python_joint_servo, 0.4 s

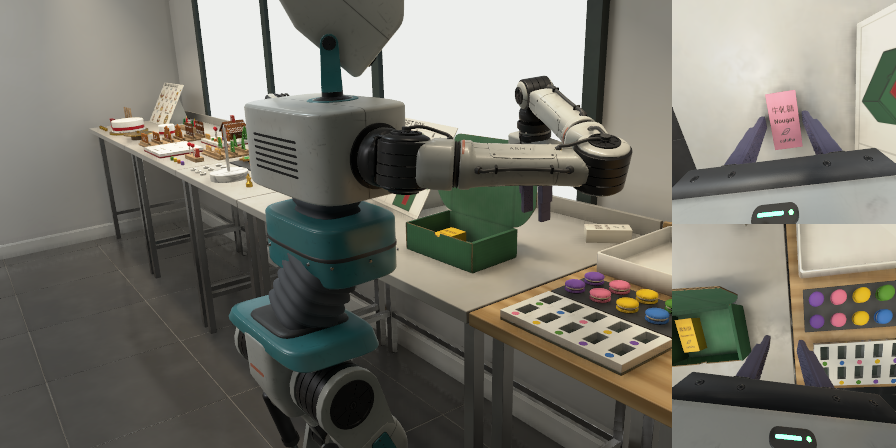R joints 85 44 -70 109 86 -101 78, 461 -176 171, 12 5 -99, -25 -96 -8, 50. L joints 96 62 -122 49 103 -70 69, 483 647 26, 1 14 -99, 100 -10 0, 66. Torso joints 353. Base. Camera -600 -1045 582, 51 81 -30, 83 -55 -6
right.servo_j([1.475, 0.760, -1.224, 1.896, 1.504, -1.756, 1.363])
right.gripper.move(0.050)
left.servo_j([1.683, 1.085, -2.127, 0.849, 1.790, -1.217, 1.211])
left.gripper.move(0.066)
torso.move(0.353)
base.move(0.000, 0.000, 0.000)

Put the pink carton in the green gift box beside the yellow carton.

left.servo_j([1.683, 1.086, -2.127, 0.850, 1.790, -1.217, 1.211])
left.gripper.move(0.060)
